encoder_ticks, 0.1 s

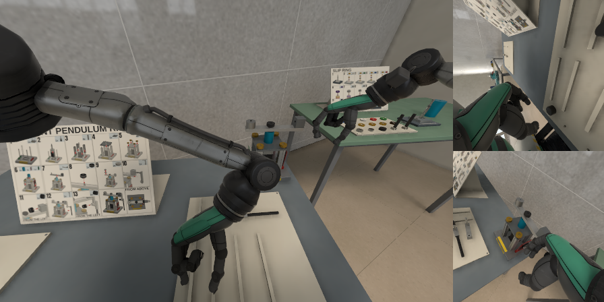R joints 118 51 -94 69 120 -70 -24, 636 -249 973, -13 14 -98, 73 69 0, 38, tips 15 20 124, 24 73 126, 6 73 125, -9 40 66, -22 39 59. L joints 132 15 -119 112 136 -103 146, 286 77 874, -69 -3 -73, -12 -98 15, 25, tips 15 -19 125, 15 -74 125, 6 -44 74, -10 -40 66, -21 -39 60. Torso joints 154. Base. Head 6 21. Camera 202 10 1210, 82 10 -57, 10 -99 -3
3386,2633,979,2839,3417,1256,1775,38,15,20,124,24,73,126,6,73,125,-9,40,66,-22,39,59,3555,2223,692,3324,3592,875,3715,25,15,-19,125,15,-74,125,6,-44,74,-10,-40,66,-21,-39,60,154,0,0,2048,2118,2284

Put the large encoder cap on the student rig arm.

3386,2633,979,2838,3417,1256,1775,38,16,20,124,23,74,126,6,73,125,-9,41,66,-21,39,59,3530,2232,660,3317,3645,880,3769,24,15,-19,125,15,-74,125,6,-44,75,-10,-40,66,-21,-39,60,154,0,0,2048,2118,2284
